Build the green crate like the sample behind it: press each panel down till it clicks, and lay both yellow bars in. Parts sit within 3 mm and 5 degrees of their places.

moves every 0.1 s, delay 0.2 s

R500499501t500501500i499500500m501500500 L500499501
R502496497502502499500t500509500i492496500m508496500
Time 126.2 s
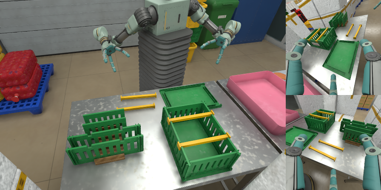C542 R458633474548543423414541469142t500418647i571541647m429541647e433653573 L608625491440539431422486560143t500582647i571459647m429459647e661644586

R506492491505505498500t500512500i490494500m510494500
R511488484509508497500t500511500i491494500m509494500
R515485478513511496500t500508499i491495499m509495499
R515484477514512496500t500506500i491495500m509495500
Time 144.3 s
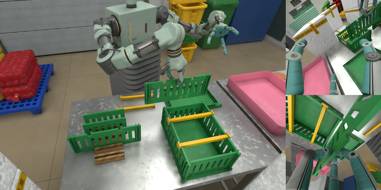C542 R546622417523597505477501597002t500488645i505505644m496505645e468594413 L611605479495529404400498505143t500582647i571459647m429459647e604631590

R567535538
R562547528e555521533
R555556519499500499500e547525533 Le500503495
R541559511
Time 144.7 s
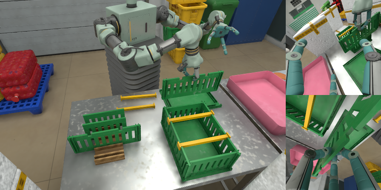C542 R568632431523597505477501597002t500488645i505505644m496505645e488597423 L611605479495528404400498505143t500582647i571459647m429459647e604631590

R526557505
R512549502
R503539500e504520507
R500524500e501509503
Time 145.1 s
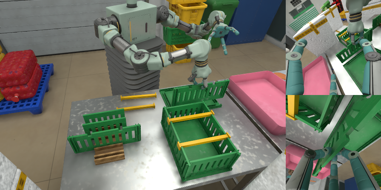C542 R580651434523597504477501597002t500488645i505505644m496505645e496607430 L611605479495528404400498505143t500582647i571459647m429459647e604632589

hold
hold
R498499500
hold
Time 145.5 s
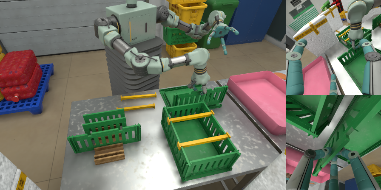C542 R580657434524597504477502597002t500488645i505505644m496505645e496609430 L611605479495528404400498505143t500582647i571459647m429459647e604632589

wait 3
R497497500
hold
R497498499
R497498500
hold
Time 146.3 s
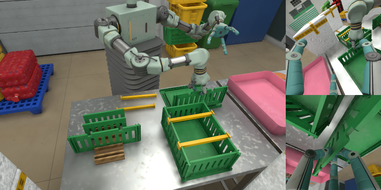C542 R580657434524597504477502597002t500488645i505505644m496505645e496609430 L611605479495528404400498505143t500582647i571459647m429459647e604632589

hold
hold
R498500500501501501500
R499502499502501501500
R499503500
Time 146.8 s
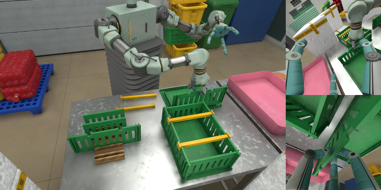C542 R580658434524597504477501597002t500488645i505505644m496505645e495609430 L611605479495528404400498505143t500582647i571459647m429459647e604632589

R499504500
R498505501
R498506500
R498508500
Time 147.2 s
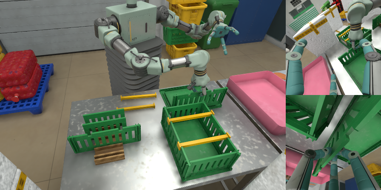C542 R580660434523597506478499598002t500488645i505505644m496505645e496610431 L611605479495528404400498505143t500582647i571459647m429459647e604632589

R498510500
R498512501
R498514501
R498514501
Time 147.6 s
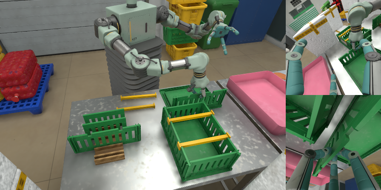C542 R580663434523597506478500597002t500488645i505505644m496505645e496612431 L611605479495528404400498505143t500582647i571459647m429459647e604632589

R498516500
R498517500
hold
hold
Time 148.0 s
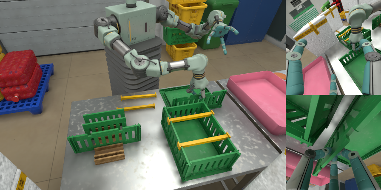C542 R580664434524597505478500597002t500488645i505506643m496505645e496613431 L611604480495528404400498505143t500582647i571459647m429459647e604632589

hold
R498510501t500517490i481487485m520487484
R498505501t500499500i499500500m501500500
R498502501t500498500i501500500m499500500
R498499501t500497500i502501500m498501500
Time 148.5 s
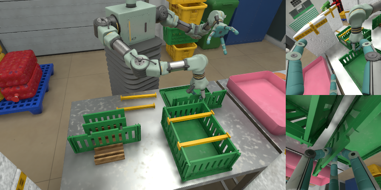C542 R580664434524597505478500597003t500487645i505506644m495506645e496613432 L611605479495528404400498505143t500582647i571459647m429459647e604632589

R498495501t500497500i503501499m498501499
R497491501t500492501i508503501m489505500
R496483500t500487501i515506502m481508500
R495473500t500490501i514506502m484506501
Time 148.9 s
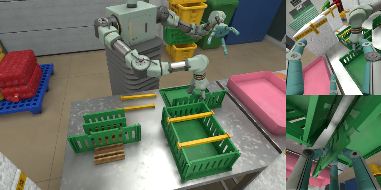C542 R580664434523597506478500597013t500482645i509508644m491509645e496613431 L612605479495528404400498505143t500582647i571459647m429459647e604632589

R491466497m491503501
R484463495i505502501
R469464487500500499500
R454468481501500498500
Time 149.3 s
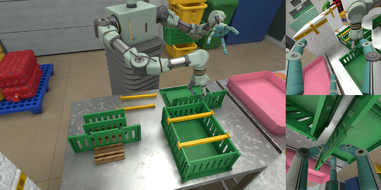C542 R578655433523597505478500598039t500472646i523514646m476514646e494607428 L611605479495528404400498505143t500582647i571459647m429459647e604632589

R439473473e444495467
R430478468501499497500e436501468
R425482465501499497500
R423486464501499497500
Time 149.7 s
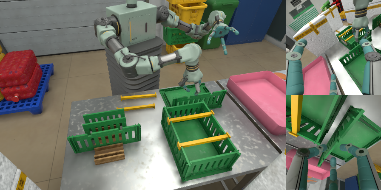C542 R562646425525597506478500598040t500472646i524514647m476514646e478605418 L611605479495528404400498505143t500582647i571459647m429459647e604632589

R422489463501500497500
R422491462501500497500
R422492462501500497500
R422494462501500497500
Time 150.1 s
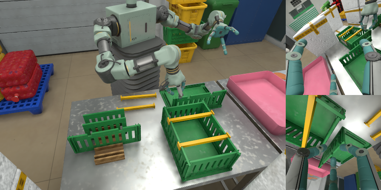C542 R538642412529595507477500597040t500472646i524514647m476514646e452605410 L611605479495528404400498505143t500582647i571459647m429459647e604632589

R421494463501500497500
R421494463501500496500
R421492464501500496500
R422490465500500496500
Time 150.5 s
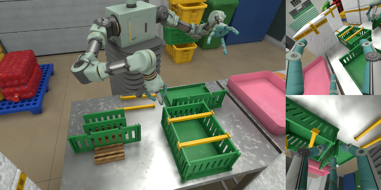C542 R513641400533594508477500597040t500472646i524514647m476514646e427605410 L611605479495528404400498505143t500582647i571459647m429459647e604632589

R422487466500500497500
R422486466500500497500
R422488466501499497500
R422491465501500497500
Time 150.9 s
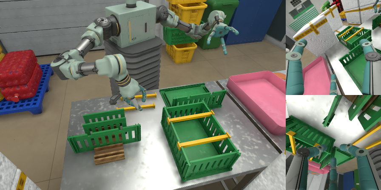C542 R488637388537593509477500597040t500472646i524514647m476514646e406601415 L611604479495528404400498505143t500582647i571459647m429459647e604632589

R423498464501500497500
R426505464500500497500
R434513467500500497500
R444519471500500497500
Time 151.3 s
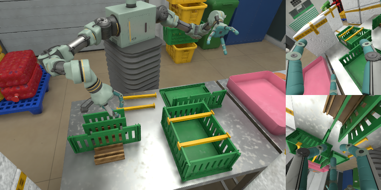C542 R464636375540591510477500597040t500472646i524514647m476514646e393598420 L611604479495529404400498505143t500582647i571459647m429459647e604632589

R460524479
R476526486
R492527494
R503525499
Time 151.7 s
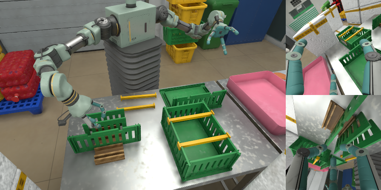C542 R449644367543590510477500597040t500472646i524514647m476514646e390599422 L611604479495529404400498505143t500582647i571459647m429459647e604632589

R506518502
hold
hold
hold
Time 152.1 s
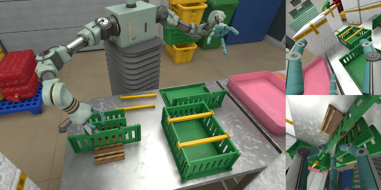C542 R450650366542590510477500597040t500472646i524514647m476514646e391601422 L611604479495529404400498505143t500582647i571459647m429459647e604632589

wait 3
R501498502
R502498502
hold
hold
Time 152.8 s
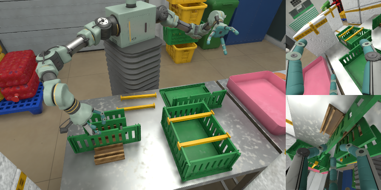C542 R450651366542590510477500597040t500472646i524514647m476514646e391601422 L611604479495529404400498505143t500582647i571459647m429459647e604632589

hold
R504508502t500502500i498498500m502499500
R509517504t500504500i496497500m504498500
R512523505t500504500i496497500m504498500
R513524504t500504500i495498500m504498500
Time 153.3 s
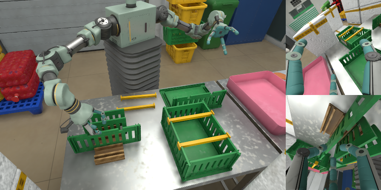C542 R451652367542590510477500597038t500473646i523513647m476514646e391602422 L611604479495529404400498505143t500582647i571459647m429459647e604632589

R510521504t500504500i495498500m504498500
R508517503t500504500i495498500m504498500
R505510503t500504500i496497500m504497500
Rt500504500i496497500m504497500
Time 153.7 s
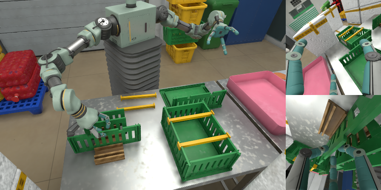C542 R455660368542590510477500597027t500479646i518511647m481511646e393606422 L611605479495529404400498505143t500582647i571459647m429459647e604632589

Rt500504500i496497500m504497500
Rt500504500i495497500m504498500
Rt500504500i495497500m504498500
Rt500504500i495497499m504498500
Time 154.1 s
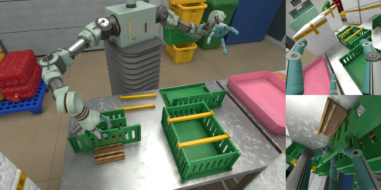C542 R456662368542590510477500597016t500484646i513507647m486508647e393606422 L611604479495529404400498505143t500582647i571459647m429459647e604632589

Rt500499500i500500499m504497500
Rm505497500
Rm505497499
Rm506496499
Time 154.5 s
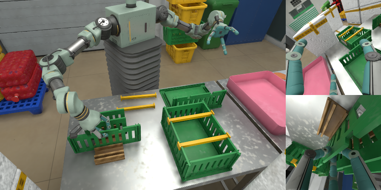C542 R456662368543590510477500597011t500484647i511507647m489506647e393606422 L611604479495529404400498505143t500582647i571459647m429459647e604632589

R500499501t500502500i499499500m502498499
Rt500515493i483490490m517490488
Rt500528483i469482474m530482472
Rt500534475i464479463m537477459
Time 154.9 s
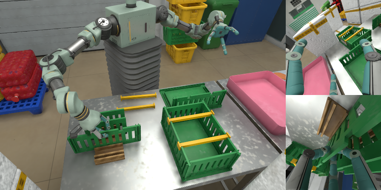C542 R456662368543590510477500597009t500484647i510506646m493505647e393606422 L611604479495529404400498505143t500582647i571459647m429459647e604632589

R500492501i467480465
R500480501i466479464
R502465502t500531477
R507452504
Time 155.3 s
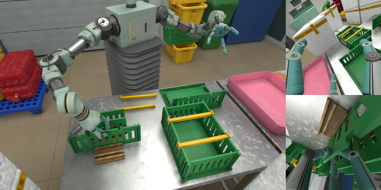C542 R456661368542590510477500597002t500487645i506505644m496505645e393606422 L611604479495529404400498505143t500582647i571459647m429459647e604632589

R516441507
R528435511
R539433518
R547436526
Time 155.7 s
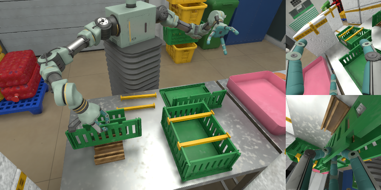C542 R459647369542590510477500597002t500487645i506505644m496505645e394600420 L611604479495529404400498505143t500582647i571459647m429459647e604632589

R551443535
R554453545
R555466553
R555478560
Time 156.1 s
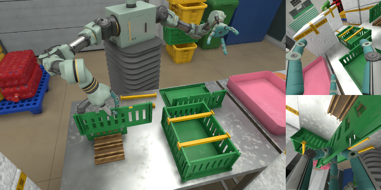C542 R474627377542590510477500597002t500487645i506505644m496505645e400595417 L611605479495529404400498505143t500582647i571459647m429459647e604632589

R553488564500500499500
R552495567
R552500568
R552502569
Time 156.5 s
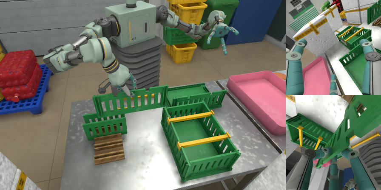C542 R491621396542590509477501597002t500487645i506505644m496505645e407596414 L611604479495529404400498505143t500582647i571459647m429459647e604632589

R552504568e552515488
R552505567
R553506566
R553507566
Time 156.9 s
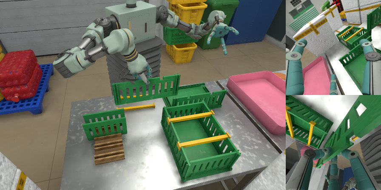C542 R508622418543590509477501597002t500487645i506505644m496505645e423600410 L611604479495529404400498505143t500582647i571459647m429459647e603631589

R554507565
R554508565499500500500 L499498501
R554509564
R554511563
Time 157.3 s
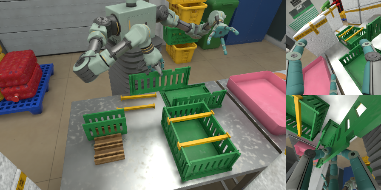C542 R526625439543590510477500597002t500487645i506505644m496505645e446603409 L611605479495529404400498505143t500582647i571459647m429459647e603631589

R554513562500500499500
R554516562
R553521560
R552527559
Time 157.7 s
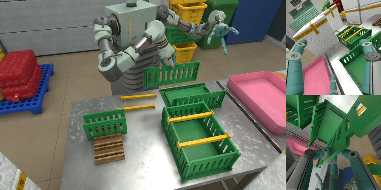C542 R544629459542590509477501597002t500487645i506505644m496505645e472605415 L611605479495529404400498505143t500582647i571459647m429459647e603631589

R548532554
R542535548e547516533
R532538537e533513526
R521539525e519510516
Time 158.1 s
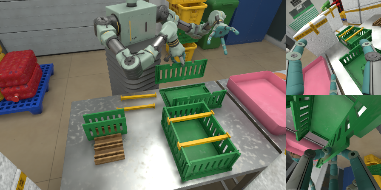C542 R561639478543590509477501597002t500487645i506505644m496505645e491610427 L611605479495528404400498505143t500582647i571459647m429459647e603631589

R511537514
R503534506
R500526503
R499515501
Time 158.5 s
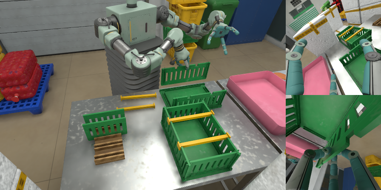C542 R568652487543590509478501597002t500487645i506505644m496505645e496614432 L611605479495528404400498505143t500582647i571459647m429459647e604632589

R498506500
hold
hold
hold
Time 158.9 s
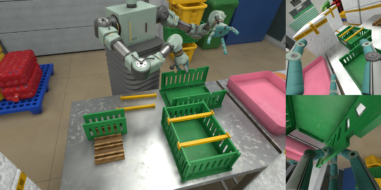C542 R568657487543590509477501597002t500487645i506505644m496505645e495617432 L611604479495528404400498505143t500582647i571459647m429459647e604632589

hold
hold
R497498499
hold
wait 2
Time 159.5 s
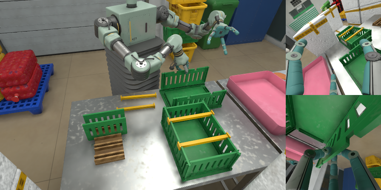C542 R568657487543590509477501597002t500487645i506505644m496505645e494617432 L611605479495528404400498505143t500582647i571459647m429459647e604632589

hold
R499499499501500501500
R500501499502501501500
R500502499502501501500
R499503500
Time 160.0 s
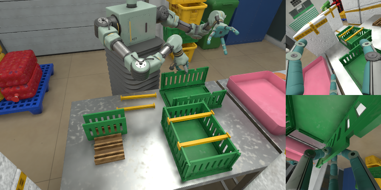C542 R568658486542590510478500597002t500487645i506505644m496505645e494618432 L611604479495528404400498505143t500582647i571459647m429459647e604632589

R498504500
R498506500
R498509500
R498511500
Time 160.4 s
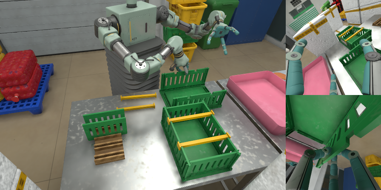C542 R568660486542590511478499598002t500487645i506505644m496505645e494619432 L611605479495528404400498505143t500582647i571459647m429459647e604632589

R498512500
R498513500
R498514500
R498516500e498507502
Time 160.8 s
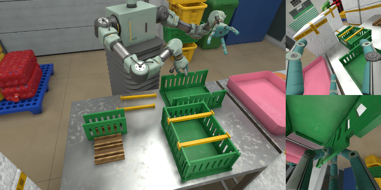C542 R568663486542590511478499598002t500487645i505505644m496505645e493622432 L611604479495528404400498505143t500582647i571459647m429459647e604632589

R498516500i467479465e498505501
hold
hold
hold
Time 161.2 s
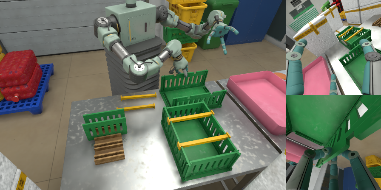C542 R568664486544589511478499597001t500488645i505505643m496505645e492622432 L611604479495528404400498505143t500582647i571459647m429459647e604632589

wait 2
R498510500t500517490i481488485m521486483
R498505500t500500501i499500500m501500500
R498502500t500499500i501501500m499501500
R499499500t500497500i502501500m498501500
R499495501t500497499i503501499m498500499
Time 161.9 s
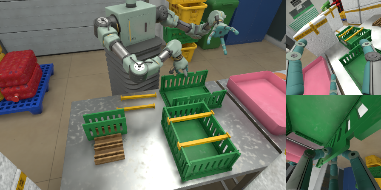C542 R568664486543590510478499598005t500487645i506507644m494506646e493621432 L611605479495528404400498505143t500582647i571459647m429459647e604632589

R498492501t500491501i508503501m489504500
R495483500t500487501i516506502m481508500
R492473499t500491501i515506502m482507500
R487465494500500501500t500495501m490504501
